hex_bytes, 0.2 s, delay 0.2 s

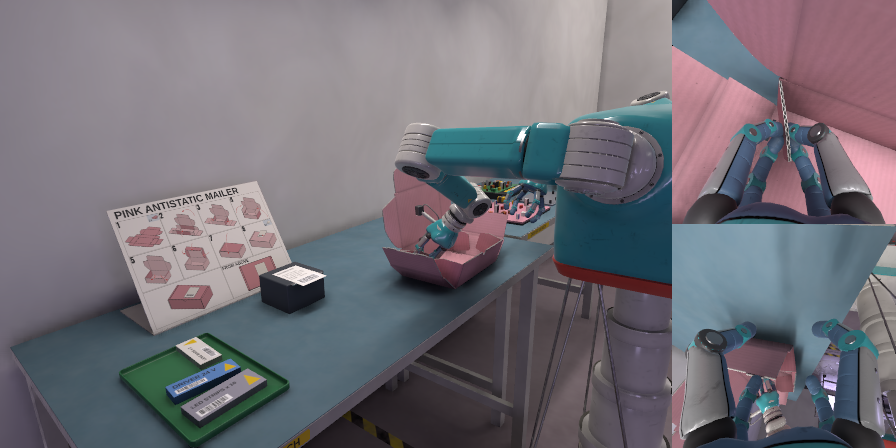R 551 368 1344, -48 86 -20, 10 -17 -98, 79, tips 0 -47 123, 47 0 123, 0 46 123, -46 0 123. L 209 430 1154, -56 79 26, -26 -46 85, 2, tips 0 8 123, 8 0 123, 0 -8 122, -8 0 123. Base. Camera 1282, -1 27 96, 100 5 0

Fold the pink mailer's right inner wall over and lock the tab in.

8038038008008008005E0800800800800800800800800800800800800800803805800800800FFF80080080080780080C800800800800800800800800800
